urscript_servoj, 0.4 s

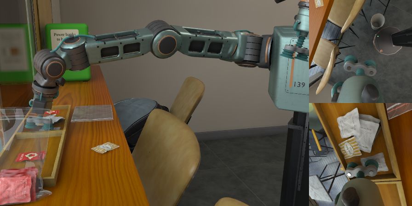R joints 104 28 -26 28 -14 -62 -55, 665 -663 17, 7 -29 -95, -59 76 -28, 40. L joints 144 9 69 100 49 -46 73, 446 -37 229, 6 -24 -97, -85 50 -17, 40. Torso joints 708. Camera 1205 81 309, -81 -52 -25, -54 84 0
servoj([1.8233, 0.4889, -0.4610, 0.4939, -0.2427, -1.0765, -0.9631]) # right
rq_move(0) # right
servoj([2.5187, 0.1623, 1.2061, 1.7376, 0.8615, -0.8006, 1.2808]) # left
rq_move(0) # left
set_torso([0.708])

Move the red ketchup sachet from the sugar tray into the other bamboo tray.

servoj([2.0568, 0.4087, -0.7350, 0.8917, -0.3966, -0.7506, -1.1403]) # right
servoj([2.5175, 0.1595, 1.2049, 1.7337, 0.8614, -0.8018, 1.2795]) # left
